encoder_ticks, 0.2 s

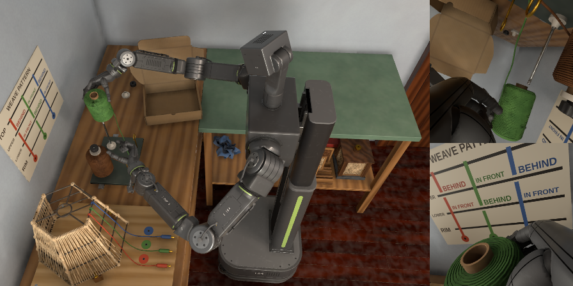R joints 70 25 -38 60 81 -56 37, 723 -115 302, 3 84 -55, 100 -4 0, 81, tips 12 -11 103, 17 87 105, 3 83 106, -11 81 103, -23 81 89. L joints 39 37 -47 97 -53 13 -7, 624 62 227, 90 -30 31, 22 94 26, 38, tips 12 -5 105, 12 -74 106, 5 -36 63, -8 -34 55, -18 -33 50. Torso joints 712. Base. Camera 182 884 1358, 4 -61 -79, -100 -7 0
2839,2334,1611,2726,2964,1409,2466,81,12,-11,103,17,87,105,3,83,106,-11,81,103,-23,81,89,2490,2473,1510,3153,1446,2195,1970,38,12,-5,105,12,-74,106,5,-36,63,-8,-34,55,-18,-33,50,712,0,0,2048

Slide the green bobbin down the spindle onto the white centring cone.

2822,2320,1634,2708,2995,1425,2456,69,12,6,106,17,76,108,4,73,105,-11,78,102,-23,81,89,2490,2473,1510,3154,1446,2194,1970,38,12,-5,105,12,-74,106,6,-36,62,-9,-34,55,-18,-33,50,712,0,0,2048
